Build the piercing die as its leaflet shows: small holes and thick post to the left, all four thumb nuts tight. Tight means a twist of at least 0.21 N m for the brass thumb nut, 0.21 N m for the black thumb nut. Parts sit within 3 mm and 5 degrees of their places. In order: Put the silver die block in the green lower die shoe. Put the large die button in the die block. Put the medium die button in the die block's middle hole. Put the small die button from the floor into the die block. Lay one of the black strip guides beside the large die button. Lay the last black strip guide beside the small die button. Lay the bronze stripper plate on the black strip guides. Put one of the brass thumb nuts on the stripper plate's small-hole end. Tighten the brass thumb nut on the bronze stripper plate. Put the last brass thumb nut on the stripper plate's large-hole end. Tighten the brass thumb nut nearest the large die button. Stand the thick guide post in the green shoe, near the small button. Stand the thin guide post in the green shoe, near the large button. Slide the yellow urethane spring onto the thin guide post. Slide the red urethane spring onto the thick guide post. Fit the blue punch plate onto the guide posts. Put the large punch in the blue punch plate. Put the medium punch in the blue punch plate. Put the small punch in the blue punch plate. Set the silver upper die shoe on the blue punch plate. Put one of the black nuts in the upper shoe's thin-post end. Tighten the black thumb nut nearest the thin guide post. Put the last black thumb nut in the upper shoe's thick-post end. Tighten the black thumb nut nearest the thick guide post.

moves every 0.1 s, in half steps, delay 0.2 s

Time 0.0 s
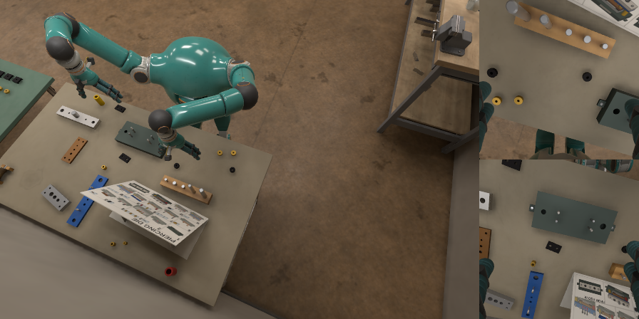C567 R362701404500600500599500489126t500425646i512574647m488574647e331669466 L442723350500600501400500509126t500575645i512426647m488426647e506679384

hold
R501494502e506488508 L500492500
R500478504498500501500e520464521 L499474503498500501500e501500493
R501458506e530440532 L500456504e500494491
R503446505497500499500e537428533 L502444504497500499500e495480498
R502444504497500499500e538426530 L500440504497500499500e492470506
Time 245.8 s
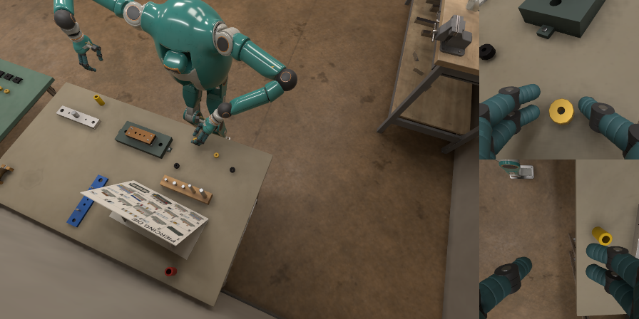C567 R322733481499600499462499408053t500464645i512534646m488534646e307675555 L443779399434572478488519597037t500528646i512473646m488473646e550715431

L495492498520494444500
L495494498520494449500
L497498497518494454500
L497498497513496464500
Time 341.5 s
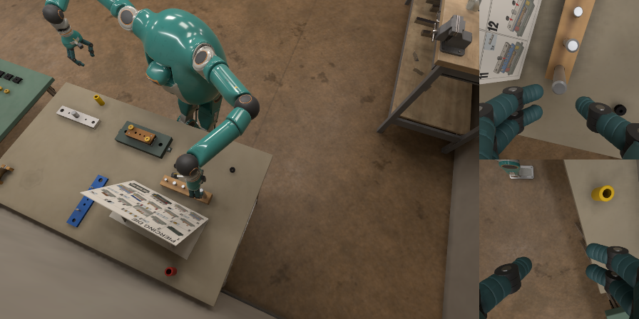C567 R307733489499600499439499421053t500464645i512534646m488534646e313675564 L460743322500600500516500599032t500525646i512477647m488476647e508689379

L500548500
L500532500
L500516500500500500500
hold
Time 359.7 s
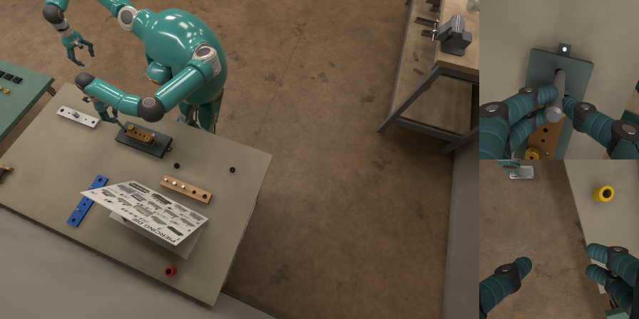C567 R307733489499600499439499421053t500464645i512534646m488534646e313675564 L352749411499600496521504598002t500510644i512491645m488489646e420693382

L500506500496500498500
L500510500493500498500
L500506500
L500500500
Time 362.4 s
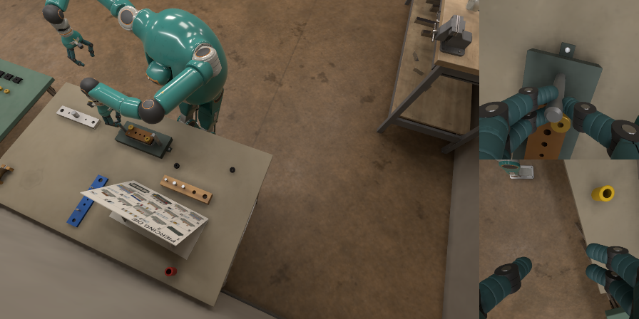C567 R307733489499600499439499421053t500464645i512534646m488534646e313675564 L352758410501600493521507598002t500510644i512491645m488490646e418698383

L500500500
Lt500487494i500510496m500513494
Lt500498499i500502499m500502499
Lt500501500i500499500m500499500
Lt500502500i500497500m500498500
Lt500503500i500496500m500497500
Lt500506500i500493500m500494500
Lt500510500i500490500m500492500
Lt500508501i500492501
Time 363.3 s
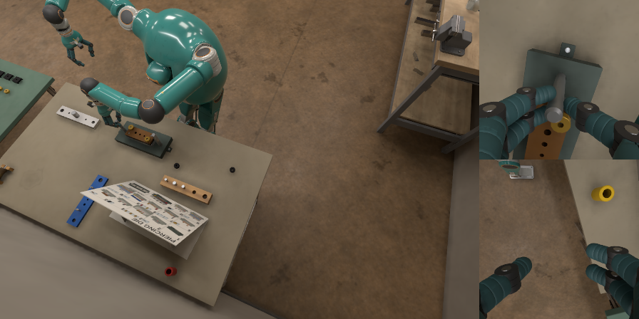C567 R307733489499600499439499421053t500464645i512534646m488534646e313675564 L352758410501600493521507598008t500513645i512488646m488486646e418698383

Li500495501
hold
L500496500
L500486500
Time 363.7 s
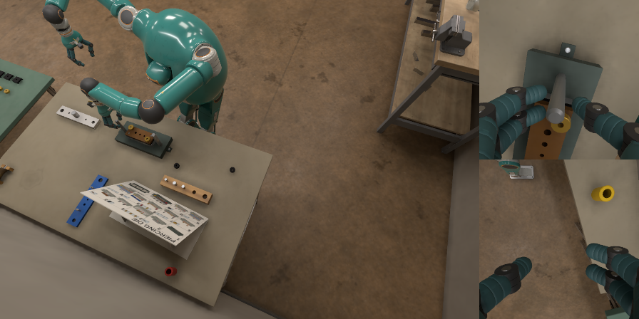C567 R307733489499600499439499421053t500464645i512534646m488534646e313675564 L352758410501600493521507598025t500522645i512480646m488479646e418698383

L500472500
L500458500
L500456500
L500474500
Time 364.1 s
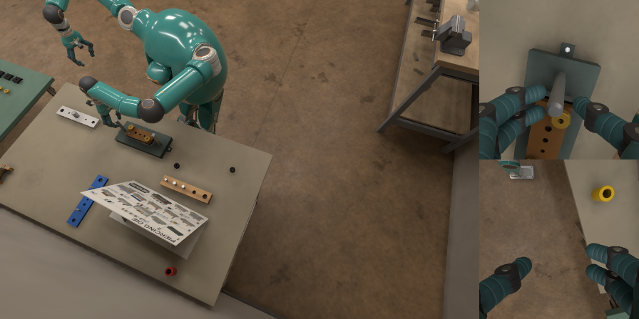C567 R307733489499600499439499421053t500464645i512534646m488534646e313675564 L352755410501600493521507598026t500522646i512479646m488479646e418696383

hold
hold
R499510483t500502500i500498500m500498500 L521494494
R499522466t500504500i500496500m500496500 L545490486
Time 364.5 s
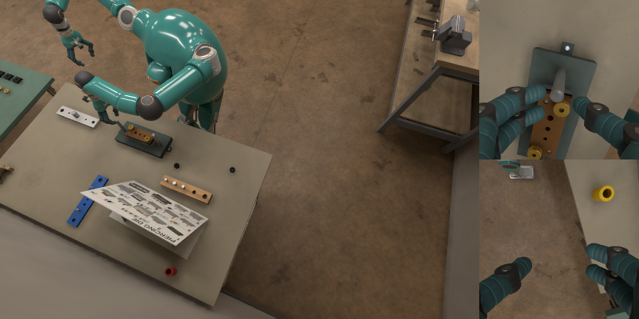C567 R307733489499600499439499421053t500464645i512534646m488534646e313675564 L352749411501600493521507598026t500522646i512479646m488479646e418693383

R497534447 L569486478503500500500
R495544431t500503500 L586482471
R495550428t500511498i500491499m500491499 L592480469503500500500
R496554430500500500500t500503500i500497500m500498500 L592480469
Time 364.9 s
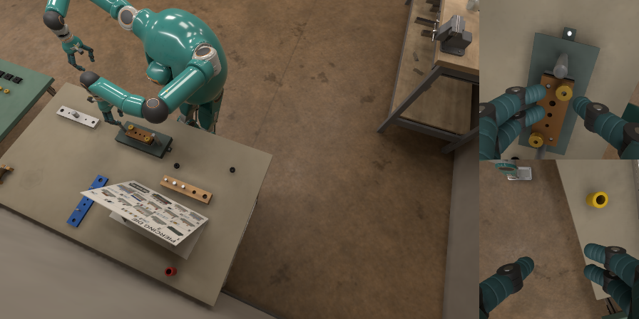C567 R307738482500600499439499421048t500467645i512532646m488532646e306681558 L360746408501600493521506598026t500522646i512479646m488479646e426692378

R496558432t500510499i500492499m500492499 L595480470
R495558438500500500500t500495502i500503501m500503501 L595480470503500498500
R497554457 L594480468
R499544476 L592482469503500498500
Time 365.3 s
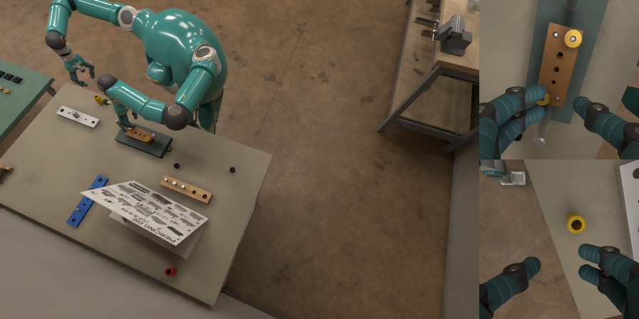C567 R306750467500600500439500421036t500474644i512526646m488527646e295695541 L381742401500600494521506598026t500522646i512479646m488479646e447690370

R500526490t500497500 L594482471e607484501
R500508497 L594482471502500499500e610484509
L594482468e615482518
L594484468502500499500
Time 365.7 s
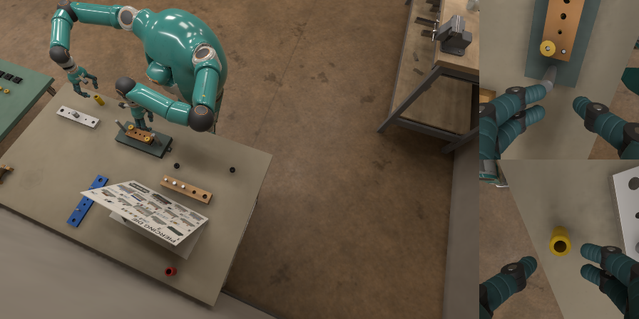C567 R306759460500600500439500421043t500469646i512529647m488529647e293702534 L402738394500600496521504598026t500522646i512479646m488479646e470687368

L594482468503500500500
L594484468
L594486468503500498500
L594488468
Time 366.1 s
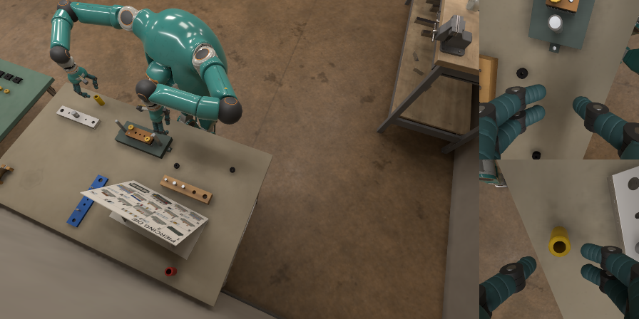C567 R306759460500600500439500421044t500469645i512529647m488529647e293702534 L423734388500600498521502598026t500522646i512479646m488479646e496684374

L594490468502500499500
L592496469
L576504474
L553512484502500499500
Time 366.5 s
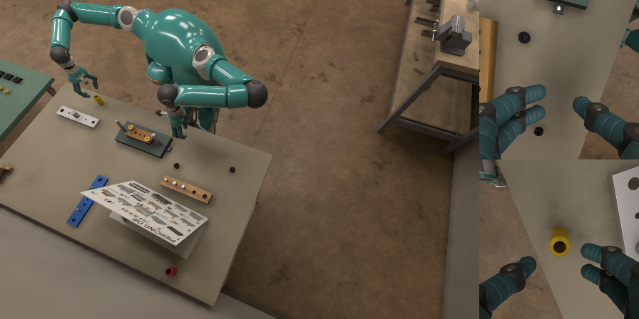C567 R306759460500600500439500421044t500469645i512529647m488529647e293702534 L444731381500600500521500598026t500522646i512479646m488479646e517680389

L527510492
hold
hold
hold
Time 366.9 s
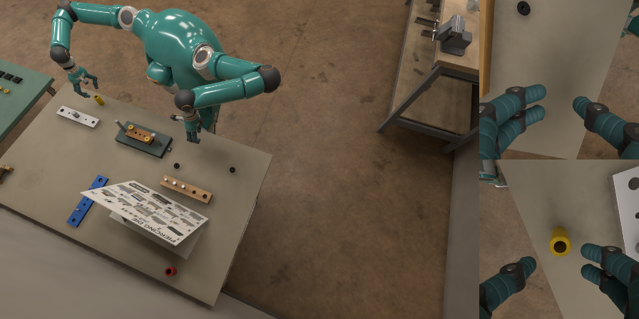C567 R306759460500600500439500421044t500469645i512529647m488529647e293702534 L456733377500600500521499598026t500522646i512479646m488479646e527676400

R499522498
R499546498
R499554498 L499500498
R500550500
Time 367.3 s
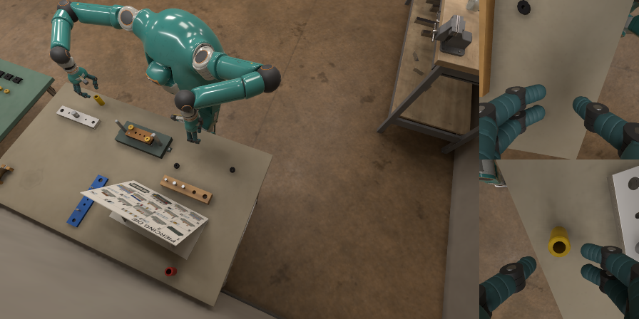C567 R306759460500600500439500421044t500469645i512529647m488529647e293703534 L456733377501600500521500598026t500522646i512479646m488479646e527676400

R500538500
R500526500
Re500498500
R500504500
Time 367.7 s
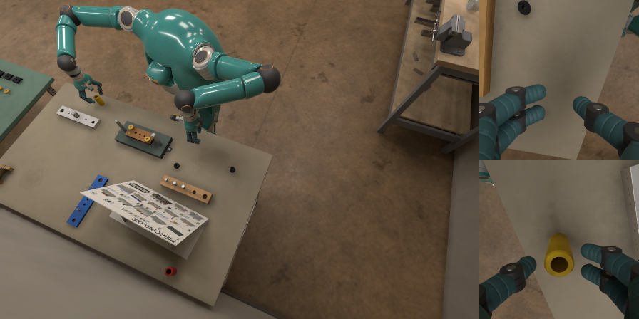C567 R306771460500600500439500421044t500469645i512529647m488530647e293707534 L456733377501600500521500598026t500522646i512479646m488479646e526676400

hold
hold
Rt500504500i500495500m500495500
Rt500505500i500494500
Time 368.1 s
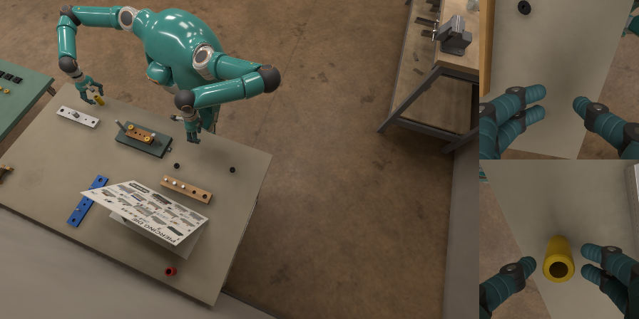C567 R305773460500600500439500421044t500469645i512529647m488529647e293707534 L456733377501600500521500598026t500522646i512479646m488479646e526676400

Rt500505500m500495500
Rt500505500i500494500m500495500
Rt500505500i500494500m500495500
Rt500505500i500494500m500495500
Rt500505500i500494500m500495500
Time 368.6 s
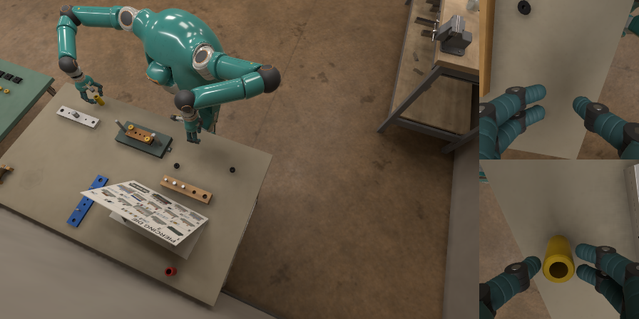C567 R306773460500600500439500421033t500474645i512523647m488524647e293707534 L456733377501600500521500598026t500522646i512479646m488479646e526676400

Rt500505500i500494500m500495500
Rt500499500i500499500m500494500
Rt500503499i500497499m500498499
Rt500508497i500495497m500496498
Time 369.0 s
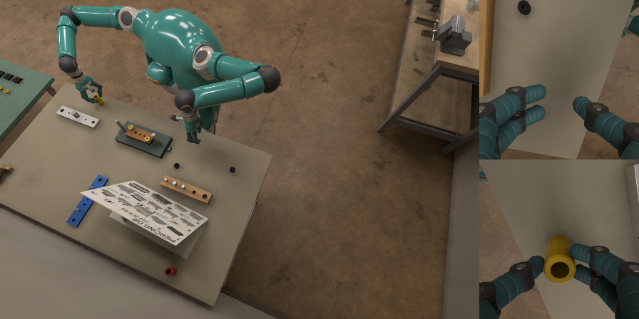C567 R306773460500600500439500421024t500478646i512518647m488519647e293707534 L456733377501600500521500598026t500522646i512479646m488479646e527676400

Rt500511496i500493497m500496497
Rt500508497i500495498m500496498
Rm500495499
Rt500507498i500494498
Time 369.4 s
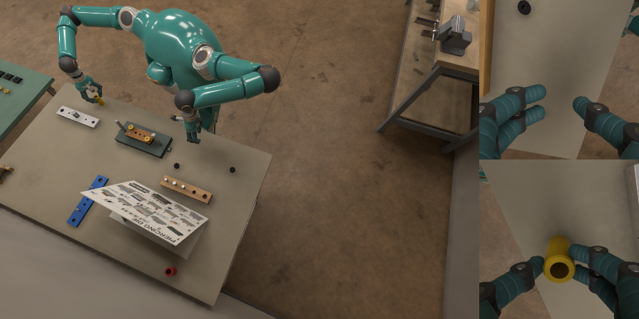C567 R305773460500600500439500421022t500479645i512517647m488518646e293707534 L456733377501600500521500598026t500522646i512479646m488479646e526676400

hold
hold
R500492500
R502482499
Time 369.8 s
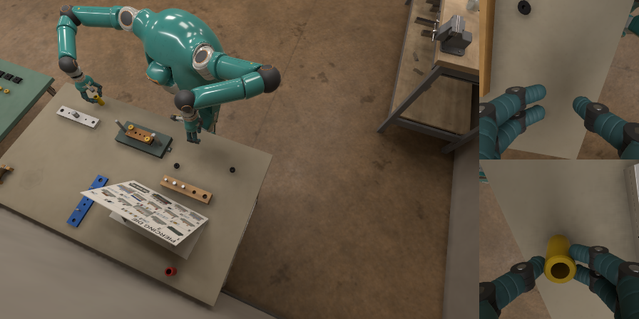C567 R305773460500600500439500421022t500479645i512517647m488519647e293707534 L456733377501600500521500598026t500522646i512479646m488479646e527676400

R508470491
R517460482
R533450464500498500500
R548442448500496500500
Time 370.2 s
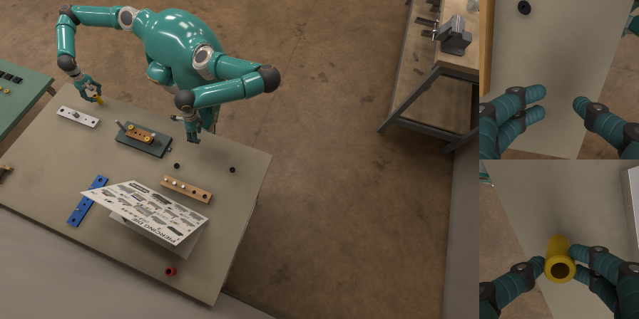C567 R306769459500600500439500421022t500479645i512517647m488519647e293706533 L456733377501600500521500598026t500522646i512479646m488479646e527676400

R556442439500496500500
R558446435
R561450435500498500500
R561452435500496500500
